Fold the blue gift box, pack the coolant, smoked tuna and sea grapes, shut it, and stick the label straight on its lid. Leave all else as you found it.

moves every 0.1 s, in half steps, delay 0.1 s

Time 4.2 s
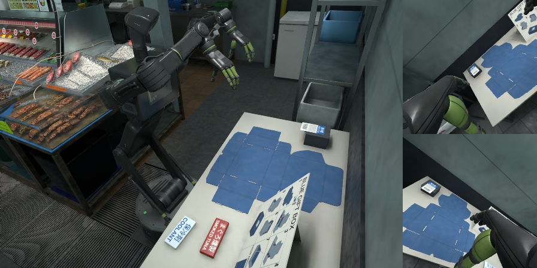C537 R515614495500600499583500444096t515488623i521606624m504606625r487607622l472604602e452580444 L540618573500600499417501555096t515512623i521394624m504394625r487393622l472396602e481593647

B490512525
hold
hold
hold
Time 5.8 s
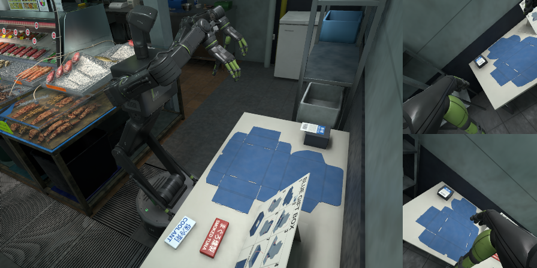C537 R517615510499600503587502451096t515488623i521606624m504606625r487607622l472604602e459581455 L536618590500600499412501548096t515512623i521394624m504394625r487393622l472396602e471593659

R500526525541508510500e505526485
R501530534548512513500e508538484
R500530542559516519500e509548480
R501524545568522524500e508554477
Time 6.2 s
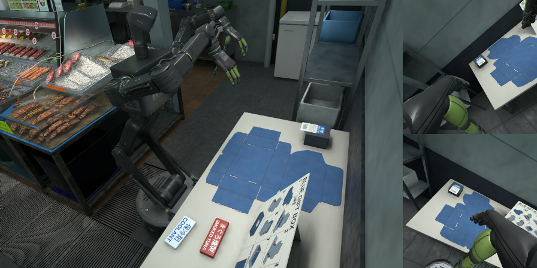C537 R518621517493594532583523449096t515488623i521606624m504606625r487607622l472604602e461588451 L536618589500600499412501548096t515512623i521394624m504394625r487393622l472396602e471593659

R502518547575528528500e508562477
R507510547583534536500e503570473
R514498539588542544500e499580472
R523488525594548552500e495586473
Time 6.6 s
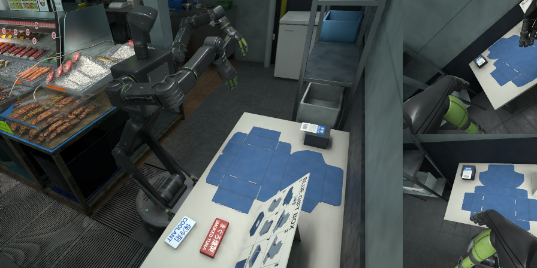C537 R519624530488560579563566459096t515488623i521606624m504606625r487607622l472604602e462601446 L536618590500600499412501548096t515512623i521394624m504394625r487393622l472396602e471593659

R535482510600552560500e488590473
R551480486603558570500e483598477
R566484457606560580500e476598479
R579502426607562588500e465598479
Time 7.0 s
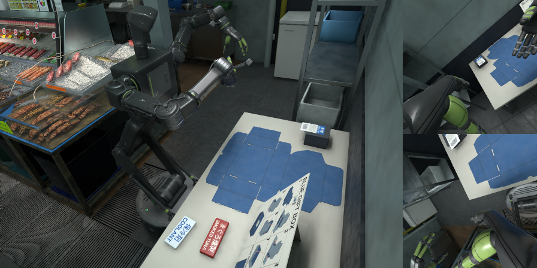C537 R529618533515489598517598508096t515488623i521606624m504606625r487607622l472604602e459621440 L536618590500600499412501548096t515512623i521394624m504394625r487393622l472396602e470593659

R588528393610564596500e458606485
R590560366613564599500e449604488
R582602340618566603500e441600492
R570618325620566598500e440586496
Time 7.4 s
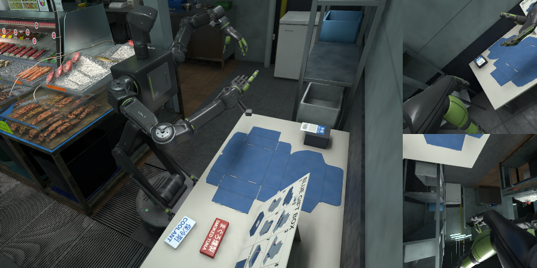C537 R550623509577457547480554582096t515488623i521606624m504606625r487607622l472604602e450643436 L536618590500600499412501548096t515512623i521394624m504394625r487393622l472396602e471594659

R563580321615566577500e460558501
R560514324606564554500
R553476332602562540500
R537476346600558535500e514494509
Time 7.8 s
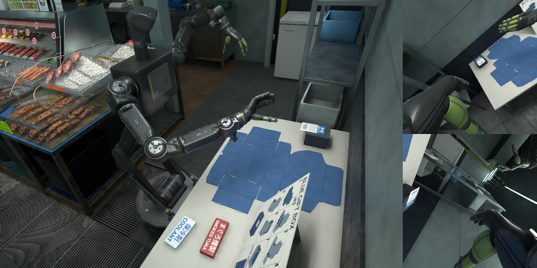C537 R565641468598501480520467592096t515488623i521606624m504606625r487607622l472604602e442655436 L536618589500600499412501548096t515512623i521394624m504394625r487393622l472396602e471594659

R519494361598552535500e516494510
R505512383596544536500e516494510
R493528411596538536500
R484534437594532535500
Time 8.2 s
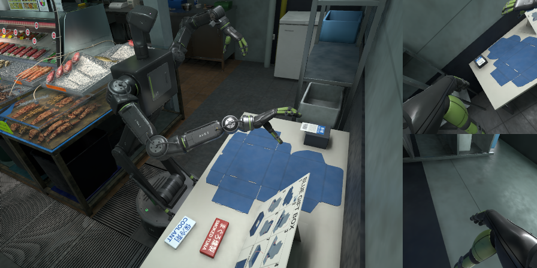C537 R570643437578550463562428533096t515488623i521606624m504606625r487607622l472604602e444653437 L536618590500600499412501548096t515512623i521394624m504394625r487393622l472396602e471594659

R478536465587526535500
R473538486581520535500
R468550495565516538500
R461570490540514544500e509500510
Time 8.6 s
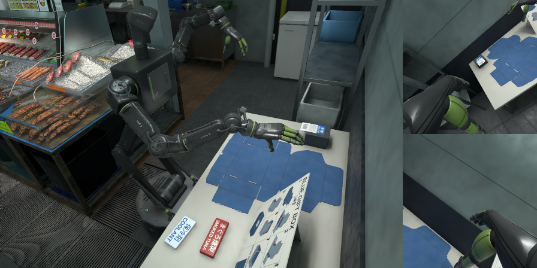C537 R565654429555583496580446472096t515488623i521606624m504606625r487607622l472604602e447652438 L536618589500600499412501548096t515512623i521394624m504394625r487393622l472396602e471594659

R450592478512512549500e507506511
R442604467494508553500e502502505
R436600460484506552500e501502503
R435586462483506547500e501504503
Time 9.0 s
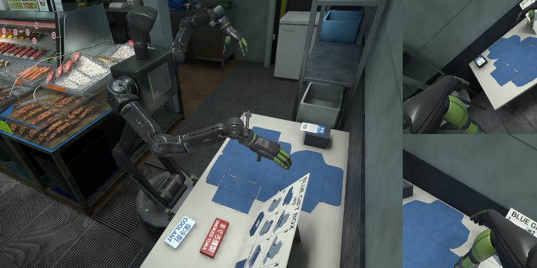C537 R553674425523597507589482457096t515488623i521606624m504606625r487607622l472604602e448652439 L536618590500600499412501548096t515512623i521394624m504394625r487393622l472396602e470594659

R439568468485506542500e501502503
R446552473488504534500e504500501
R457538478491504526500e503500503
R467526484493502519500e503502503
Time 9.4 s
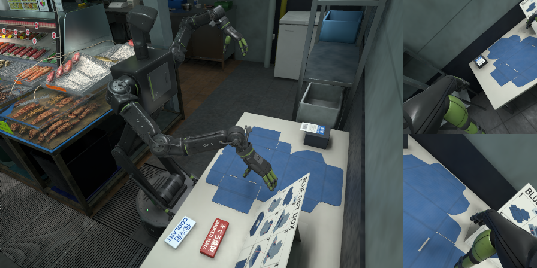C537 R539690418491600497589506454096t515488623i521606624m504606625r487607622l472604602e447653440 L536618590500600499412501548096t515512623i521394624m504394625r487393622l472396602e470594659

R480512491496502511500
R489504496
R496498499499500502500
hold
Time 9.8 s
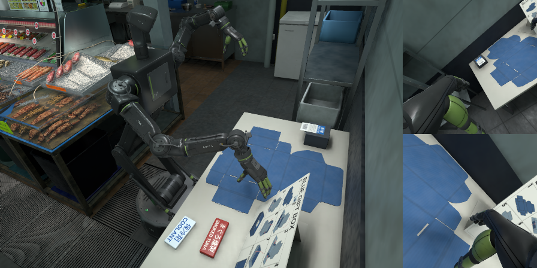C537 R534694416482598494587513452096t515488623i521606624m504606625r487607622l472604602e447654440 L536618590500600499412501548096t515512623i521394624m504394625r487393622l472396602e470594659

hold
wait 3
R496496501
hold
hold
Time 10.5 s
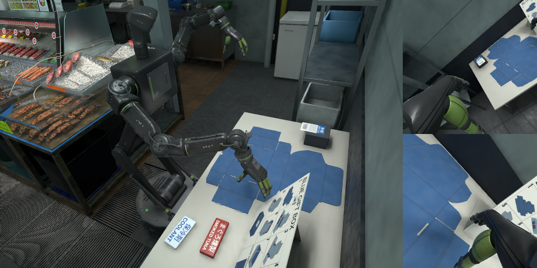C537 R534694416481598494587514452096t515488623i521606624m504606625r487607622l472604602e447653440 L536618590500600499412501548096t515512623i521394624m504394625r487393622l472396602e470594659

hold
Rt500508501i500493501m500492500r500492500l500494503 L515536493501500503500t500492501i500507501m500508500r500508500l500506503
R498502499t500512501i500488501m500488500r500488500l500491505 L535574485504498506500t500489501i500512501m500512500r500512500l500509505
R498504499t500512501i500486501m500488500r500488500 L545588475504498508500t500488501i500514501m500512500r500512500
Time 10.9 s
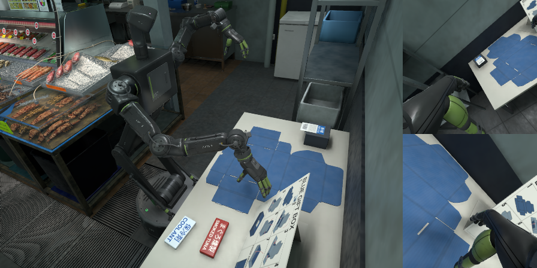C537 R534694416481598494587514452095t515492624i521601625m504602625r488603622l472601604e447653440 L538623589499600500412499548095t515508624i521399625m504398625r488397622l472399604e472594659

R498504499t500512500i500488500m500488500r500488500l501494503 L542582470504500506500t500488500i500512500m500512500r500512500l501506503
R498502499t500512500i500489500m500488500r500488500l501492503 L535566468503500503500t500488500i500511500m500512500r500512500l501508503
Rt500513500i500489500m500488500r500488500l501490502 L526548469502500501500t500487500i500511500m500512500r500512500l501510502e569580480
R496500499t500511500i500490500m500488500r500489500l500490501 L523542472502500501500t500488500i500510500m500512500r500511500l500510501e576634470
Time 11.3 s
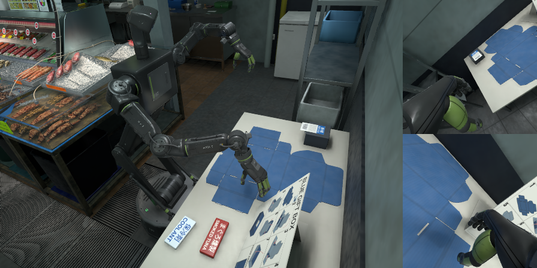C537 R534695416481598494587514452064t515507624i521585626m504587625r488587622l473591608e447654440 L547640582494600503412493547064t515493624i521415626m504413625r488413622l473409608e485602656

R496502499i500497500m500499500r500495500l500492500 L529548466501498503500t500488500i500505500m500502500r500505500l500508500e582658448
R498504499t501520497i500491499m500496499r500496500l500494500 L539558450t500497500i500504500m500504500r500504500e576636429
R498504499t500502500i500497500m500498500l500496500 L542560434502500501500t500497500i500504500m500503500r500502500l500504500
R496502499t501516497i500488498m500491499 L542560430502502501500t501483496i500513498m500509498
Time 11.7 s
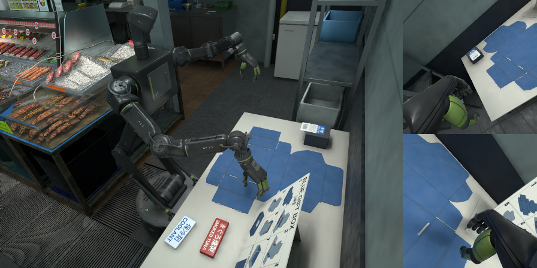C537 R534696416481598494587514452040t516523624i521576625m504580625r488579622l473581609e447654440 L555652573492600503412492546046t515482624i521422626m504420625r488421622l473419609e502631646

R496504499t499492501i500502500m500498500 L542558430502502501500t500499500i500501500m500501500
R496502501 L541558432502500501500t500504500i500497500m500499500
R497502501 L542560434
R497502501 L545560433e527544425
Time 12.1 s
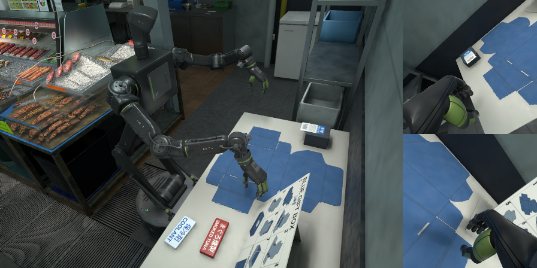C537 R534697416481598494587514452041t515519624i521575625m504576625r488578622l473579609e447655440 L565666558490599504412490547041t515480624i521425625m504424625r488422622l473421609e511644630

R498502499 L545560433500500500500e523542421
R498504499 L543560432502500501500
R496504499 L543558432
R496504501 L545558433500500500500
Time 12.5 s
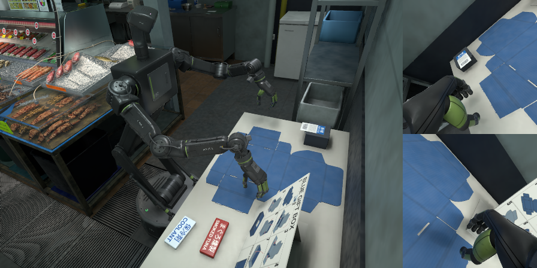C537 R534698416481598494587514452044t515517624i521576625m504577625r488578622l473579609e447655440 L574679543489599506412488546045t515483624i521423625m504423625r488422622l473421609e516653613

L544558435
R497502501 L544558435500498500500
R497502501 L544558435
R498504499 L544558435
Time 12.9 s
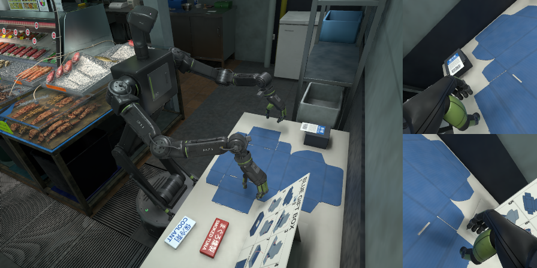C537 R534699416481598494587514452044t515517624i521576625m504577625r488578622l473579609e447655441 L584693528487599506412486546045t515483624i521423625m504423625r488422622l473421609e519656596

L534542452
L516516480
hold
R495496502 L498496506500500500500
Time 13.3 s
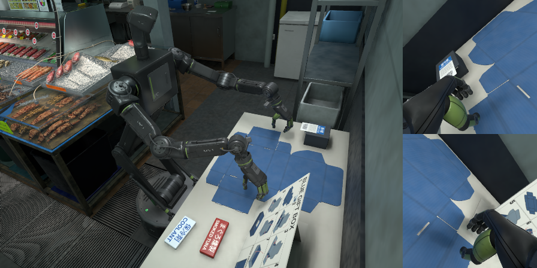C537 R534700415481598494587514452044t515517624i521576625m504577625r488578622l473579609e447656441 L590701520488599507412486546045t515483624i521423625m504423625r488422622l473421609e520655583

hold
L498498499
R494512492508500496500 L496516499
R486532478518500491500 L492542497
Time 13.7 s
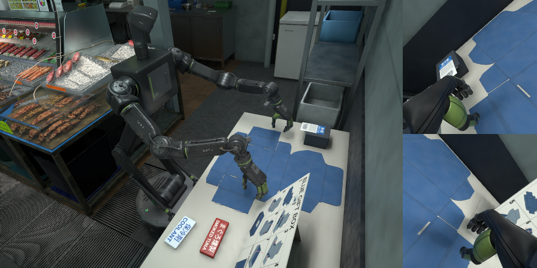C537 R534700416481598495587514453044t515517624i521576625m504577625r488578622l473579609e447656441 L590701520487599507412486546045t515483624i521423625m504423625r488422622l473421609e521655583

R481546474519500490500 L492552499
R487550483513500492500 L494544500
R492542493508500496500 L496534501
R496528499 L497522501
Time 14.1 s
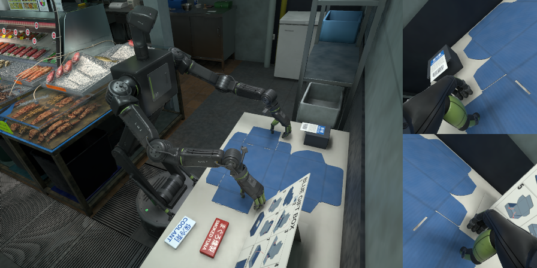C537 R532711411487599506588514454044t515517624i521576625m504576625r488578622l473579609e443659440 L589711520487599507412486546045t515483624i521423625m504423625r488422622l473421609e518659581

R484514509 L481516510
R456512523m500501501 L455514525
R436512532i500500501 L435516534
R426512535 L429516539e476526568
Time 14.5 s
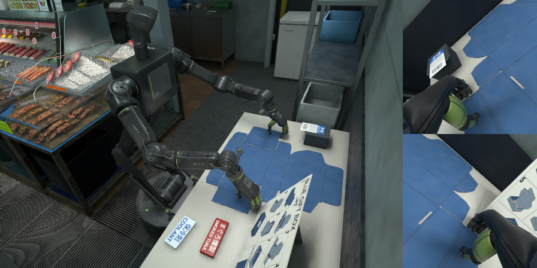C537 R527712414489599506588512454046t515517624i521578625m504577625r488578622l473579609e438663439 L584712522489599505412488546046t515483624i521421625m504423625r488422622l473421609e517662586

R426512535 L429516539e478518562
R429514534502502505500i500497500m500499500 L429516539
R430514535i500496500 L429516539i500504500
R429514534i500495500e438514489 L429516539
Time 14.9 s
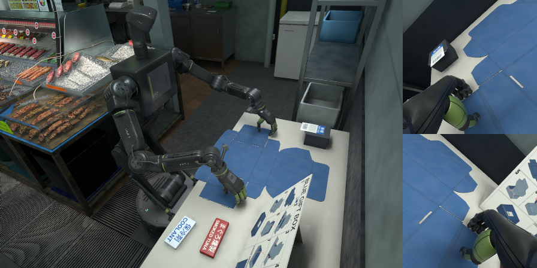C537 R513712421491599506588511454047t515517624i521580626m504578626r488578622l473579609e423670436 L570712529490599504412489546046t515483624i521420625m504423625r488422622l473421609e512666600

R436514531 L437516535i500505500
R446514526i500495499m500498499 L448516526i500505501m500501501
R457514521i500495499 L458516523i500506501
R462512518i500495500 L463516521
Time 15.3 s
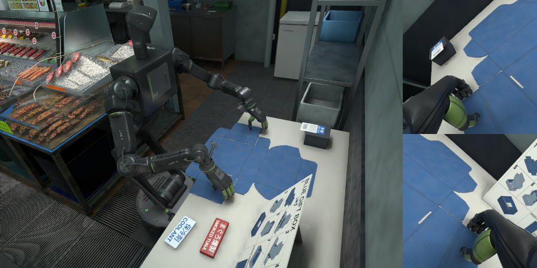C537 R502712427491599506588511454045t515517624i521577625m504577625r488578622l473579609e411672435 L560712535490599504412490546046t515483624i521421626m504423625r488422622l473421609e507668610

R471512515 L471518517i500507500
L479518512
R490512505m500501501
Li500506499m500501499
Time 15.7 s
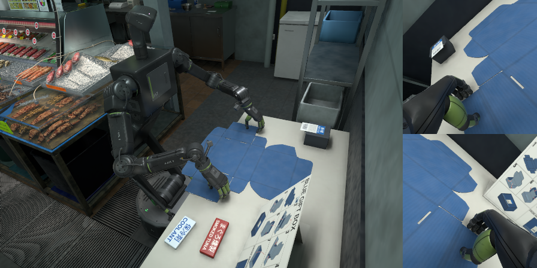C537 R499712429490599506588511453045t515517624i521577625m504576625r488578622l473579609e407673434 L556712537490599504412490546045t515483624i521422626m504423626r488422622l473421609e505668614

Rt500499500i500497500m500502501r500501500l500502500 Lt500501500m500500499l500499500
R494492511500496506500t500487500i500511500m500514500r500513500l500510500 L483500505505502504500t500502500i500504499m500498499r500499500l500498500
R499458521501490504500t500480500i500520500m500524499r500518500l500515498 L472470501503502503500
R513446536503480499500i500522499m500522499r500517500 L456456493498504495500m500498500l500499500
R521466554503470497500i500511500m500509500 L433468487494504487500i500497500
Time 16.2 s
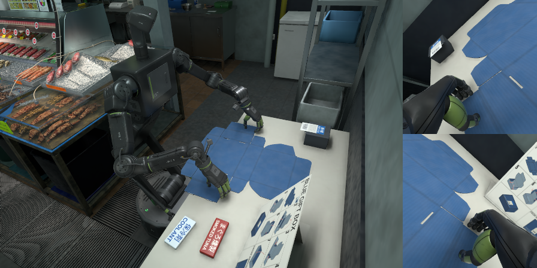C537 R499709431488599506589513457065t514507625i521586626m504589626r488588622l472589609e408672434 L554710537489599505412488547045t515484624i521426625m504422625r488422622l473419609e505668615

R526488564503466497500i500502500l500504499 L415490483492504487500i500496500
R528494565504464495500m500497500 L412496480490506486500i500496500
R528496565504464495500l500502499 L412496478491506484500
R528496565504464495500m500499500l500502499 L412494478491506484500
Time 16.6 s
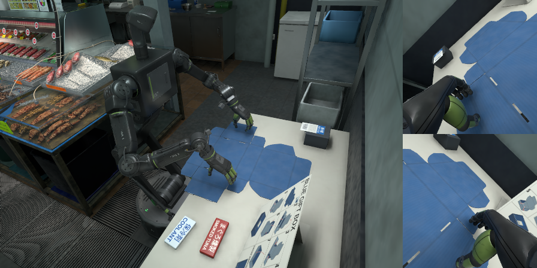C537 R505704443490599506597511480085t514497624i521597626m504598625r488597622l472596606e413672435 L538706533500600499413500550048t515485624i521423625m504422625r488421622l473419609e499671620

R528494565505462493500 L414494478490506486500
R526494564505462493500l500501500 L414496478490506486500
R528494565504464495500 L414496478491504484500e460528494
R529494563502464494500 L412496478491504484500
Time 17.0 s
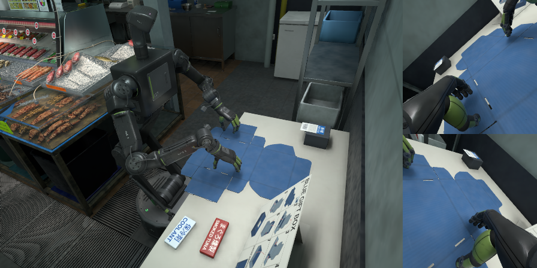C537 R511704457492599506599508508085t514497624i521597626m504597625r488597622l472598606e420672437 L520705528511599491416514553048t515485624i521422625m504422625r488421622l473419609e490677621

R528496565502464494500 L414496478491506484500
R528496565504464495500 L414496478491506484500
R529502563505464493500 L414496478491506484500
R527514562505466493500 L416496479491506484500
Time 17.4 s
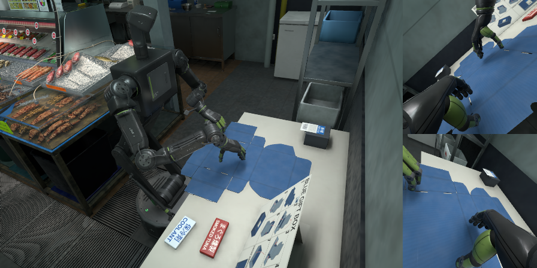C537 R518703471493600506593504535085t514497624i521597626m504597625r488597622l472598606e429672442 L501704523523596483421528555048t515485624i521422625m504422625r488421622l473419609e479683619

R519528547504474495500 L426508482489506483500e451516500
R508542524501486498500 L439530487487506483500e463504515
R502544507 L460550492489508483500
R499532502 L482562498490508486500
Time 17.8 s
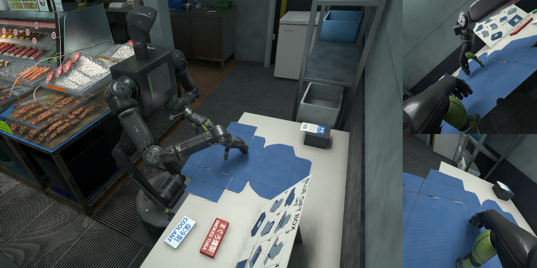C537 R523709481495600507585500553085t514497624i521597626m504597625r488597622l472598606e434673447 L486706519533591474428542555048t515485624i521422625m504422625r488421622l473419609e468687619

R498518499 L501550498493506491500
R496516499 L517522493
L530502487498502499500
Rt501500500m499502501 L531496483
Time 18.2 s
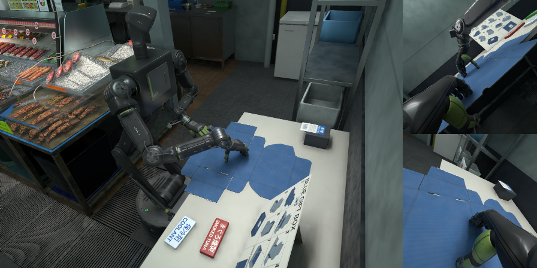C537 R524712482497600507585498553084t514497624i521597626m504595625r488597622l472598606e434674448 L485716518539587468434550555048t515485624i521422625m504421625r488421622l473419609e467686622

R494514498m499503501 L526478486500506500500
L519450488502516501500e545486503
Rm499504502 L519432488500522500500e558478503
L525426483500522500500t499496500e561476500
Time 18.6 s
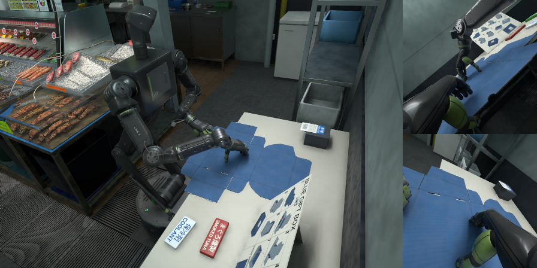C537 R524712482497600507585498553084t514497624i521597626m504596625r488597622l472598606e434674448 L490711515536587466437550559051t516488624i521422625m504421625r488421622l473419609e474685621

Rt502500501 L536434477500518500500e562476492
Rm501502500 L549442470500518500500t499496500i500501500m500501500r500501500l500502500e567472485
L556458469498512499500t499497500i500505500m500504500r500505500l500506500e558476485
Rt502501500 L557476469495506496500t499498500e541484485
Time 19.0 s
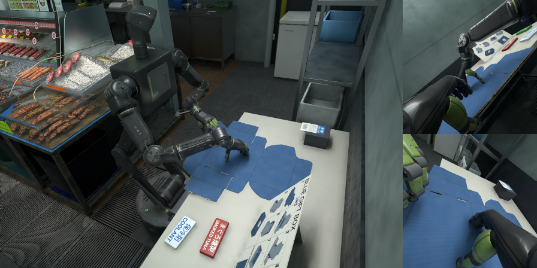C537 R524712482496600506585500553084t514498625i521597626m503598626r488597622l472598606e435673448 L496697510531587461446550568055t516492624i521422625m504422625r488422622l473419609e487679620

Rt501509501i500496501m501498500 L554490474492502493500t499497500m500504500r500505500l500506500e522490491
Rt501518501i500492501m501495500 L545500482489500490500t499496500i500504500m500504500r500504500e504496499
Rt501522500i500490501m501493500 L534510487489498490500m500504500e494500504
Rt501520501m501493501 L527520490490500492500t499490500i500502500m499500500r500503500l500502500e488504504
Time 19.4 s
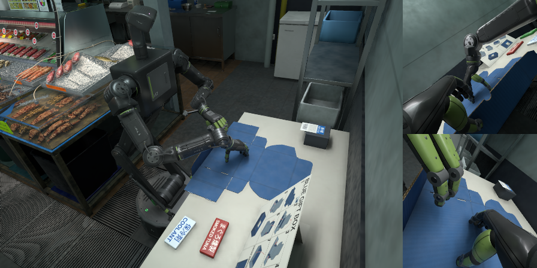C537 R524712481497600507585499553082t514500625i521593627m503599625r488597622l472598606e434674448 L506694505533583456450555567054t516496624i521427625m504426625r488427622l472426609e492677618

Rt502515500i500497500 L522530493492500493500t499490501m500499500e483508505
Rt502505501i500502500 L517538495
Rt503499500i500505499m500499500 L512538496t500489500i500503500m500502500r500499500l500499500
Rt502496500i500506499 L510534495498500499500t500491500i500505500m500504500
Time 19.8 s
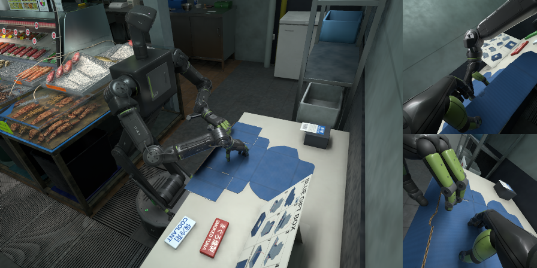C537 R524712481496600506585500553066t513510626i521587627m504595625r488597622l472598606e434673448 L510699504537579451453561564045t516488624i521430625m504427625r488430622l472428609e490678619

Rt502494499i500505499m500501500 L508526496t500492499m500505500
Rt503493500i500504500 Lt501491499i500504499
Rt503493500 Lt501490499m500503499
Rt503493500i500502500m501502501 Lt501490499i500504499
